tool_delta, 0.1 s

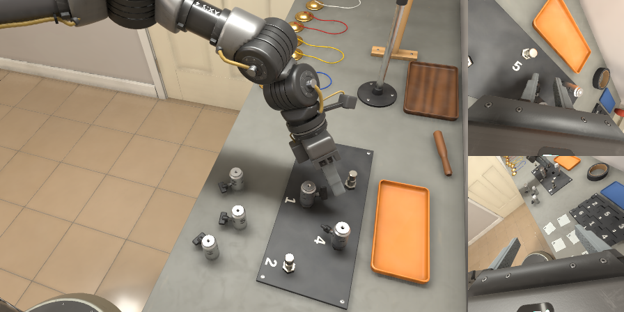R -249 400 -33, 38 64 67, 76 19 -62, 110. L 140 593 413, 38 84 -38, 9 -44 -89, 31. Camera 658, -7 77 64, 100 9 0

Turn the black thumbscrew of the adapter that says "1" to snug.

R500500500 L493515497519500507504
